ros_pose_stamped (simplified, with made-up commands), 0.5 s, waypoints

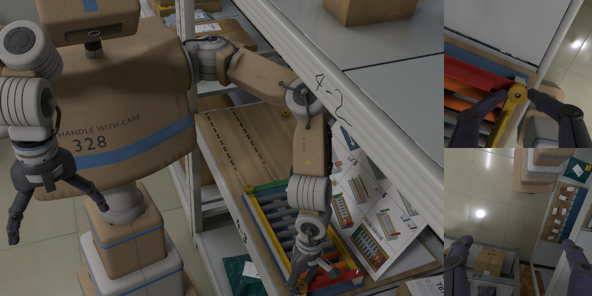R 368 -180 453, 0 0 -100, 0 100 0, 126, tips 0 -74 146, 0 74 147. L 463 291 68, 0 0 -100, 26 -97 0, 25, tips 0 21 146, 0 -21 146. Base. Camera 958 -198 1046, -68 37 -64, 48 88 0
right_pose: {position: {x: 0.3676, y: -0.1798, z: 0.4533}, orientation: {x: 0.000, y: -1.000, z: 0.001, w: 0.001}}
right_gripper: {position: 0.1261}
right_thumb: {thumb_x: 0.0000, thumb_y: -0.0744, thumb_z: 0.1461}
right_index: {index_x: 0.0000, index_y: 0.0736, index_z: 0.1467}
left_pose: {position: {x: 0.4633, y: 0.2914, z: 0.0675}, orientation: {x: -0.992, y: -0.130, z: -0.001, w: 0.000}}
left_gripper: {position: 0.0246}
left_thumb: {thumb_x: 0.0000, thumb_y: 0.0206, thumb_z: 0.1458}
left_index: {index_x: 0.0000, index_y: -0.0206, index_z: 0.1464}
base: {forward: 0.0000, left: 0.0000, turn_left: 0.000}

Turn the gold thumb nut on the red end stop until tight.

right_pose: {position: {x: 0.3677, y: -0.1798, z: 0.4531}, orientation: {x: 0.000, y: -1.000, z: 0.001, w: 0.001}}
left_pose: {position: {x: 0.4632, y: 0.2916, z: 0.0674}, orientation: {x: -0.787, y: -0.617, z: -0.001, w: -0.001}}
left_gripper: {position: 0.0298}
left_thumb: {thumb_x: 0.0000, thumb_y: 0.0237, thumb_z: 0.1458}
left_index: {index_x: 0.0000, index_y: -0.0231, index_z: 0.1464}
base: {forward: 0.0001, left: 0.0002, turn_left: 0.000}
